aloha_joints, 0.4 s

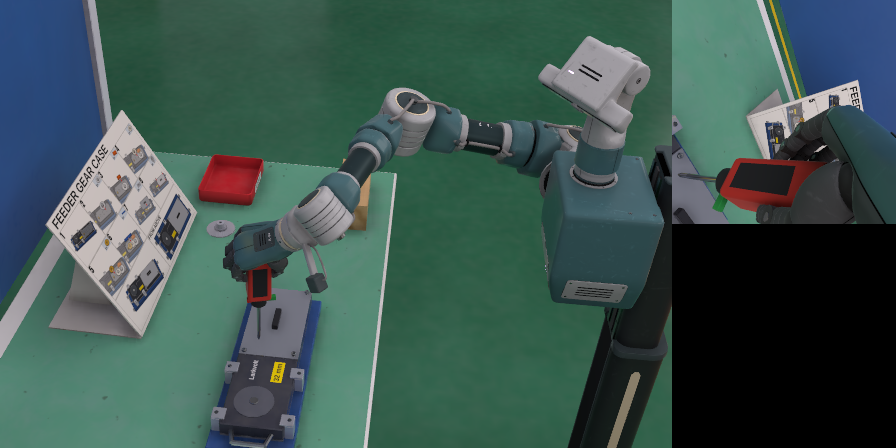R joints 106 -8 -96 66 -118 91 -131, 616 147 247, 11 -48 -87, 97 24 -1, 36, tips 16 18 124, 21 69 126, 4 70 125, -13 71 121, -27 66 109. Torso joints 689. Base. Camera 386 1287 1236, 7 -79 -60, -99 -11 3
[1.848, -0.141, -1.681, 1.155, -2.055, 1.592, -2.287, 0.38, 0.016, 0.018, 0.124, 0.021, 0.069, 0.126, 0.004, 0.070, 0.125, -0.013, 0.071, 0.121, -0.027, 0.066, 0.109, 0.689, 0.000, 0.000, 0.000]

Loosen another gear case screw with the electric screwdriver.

[1.820, -0.151, -1.672, 1.097, -2.086, 1.569, -2.327, 0.23, 0.015, 0.052, 0.114, 0.020, 0.050, 0.119, 0.004, 0.060, 0.122, -0.013, 0.067, 0.120, -0.026, 0.066, 0.109, 0.689, 0.000, 0.000, 0.000]
